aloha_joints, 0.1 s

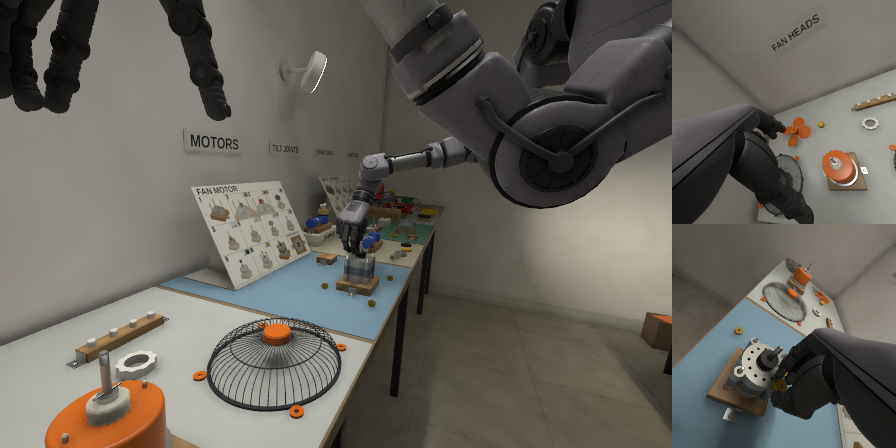R joints -13 58 88 95 -60 -73, 362 -507 106, 1 0 -100, 55 84 0, 15, tips 15 32 124, 22 62 125, 5 62 125, -11 40 66, -27 38 59. L joints 40 -20 98 -20 -101 -3, 603 157 394, 0 0 -100, -100 0 0, 96, tips 15 12 123, 26 -105 124, 5 -106 125, -16 -106 122, -40 -102 103. Torso joints 605. Base. Camera 468 399 360, -5 -98 -20, -100 4 5
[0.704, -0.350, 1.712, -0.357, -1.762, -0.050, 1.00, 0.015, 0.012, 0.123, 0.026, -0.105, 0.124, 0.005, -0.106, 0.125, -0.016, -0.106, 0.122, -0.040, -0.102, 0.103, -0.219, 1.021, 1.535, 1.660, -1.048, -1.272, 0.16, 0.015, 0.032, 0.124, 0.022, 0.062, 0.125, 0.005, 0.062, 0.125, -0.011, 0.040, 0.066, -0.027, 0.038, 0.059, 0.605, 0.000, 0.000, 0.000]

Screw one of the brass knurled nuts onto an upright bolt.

[0.704, -0.350, 1.713, -0.356, -1.763, -0.049, 1.00, 0.015, 0.012, 0.123, 0.026, -0.105, 0.124, 0.005, -0.106, 0.125, -0.016, -0.106, 0.122, -0.040, -0.102, 0.103, -0.339, 1.073, 1.627, 1.617, -0.829, -1.009, 0.00, 0.016, 0.047, 0.120, 0.021, 0.053, 0.123, 0.005, 0.056, 0.123, -0.011, 0.040, 0.063, -0.027, 0.038, 0.057, 0.605, 0.000, 0.000, 0.000]
